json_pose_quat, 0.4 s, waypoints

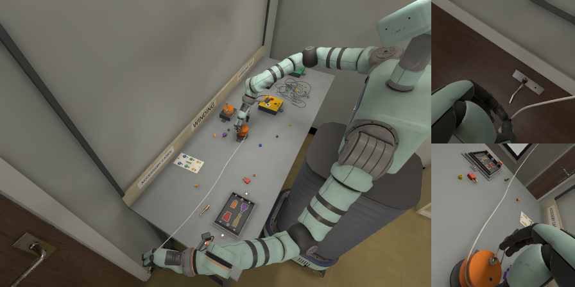R 498 2 81, 0 -2 -100, 13 99 -2, 60, tips 13 3 104, 18 75 105, 3 76 105. L 410 724 221, 51 44 -74, -68 -32 -66, 0, tips 14 -30 91, 16 -44 91, 5 -37 57. Base. Camera 164 737 906, 36 -52 -77, -85 -53 -3
{"right": {"position": [0.498, 0.002, 0.081], "rotation": [0.002, 0.066, 0.998, -0.012], "gripper": 0.060, "thumb": [0.013, 0.003, 0.104], "index": [0.018, 0.075, 0.105], "middle": [0.003, 0.076, 0.105]}, "left": {"position": [0.410, 0.724, 0.221], "rotation": [0.343, -0.803, 0.473, -0.118], "gripper": 0.000, "thumb": [0.014, -0.030, 0.091], "index": [0.016, -0.044, 0.091], "middle": [0.005, -0.037, 0.057]}, "base": [0.000, 0.000, 0.000]}

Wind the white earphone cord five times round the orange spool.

{"right": {"position": [0.496, 0.004, 0.081], "rotation": [0.001, 0.438, 0.899, -0.006], "gripper": 0.061}, "left": {"position": [0.410, 0.726, 0.220], "thumb": [0.015, -0.034, 0.089], "index": [0.017, -0.041, 0.090]}}
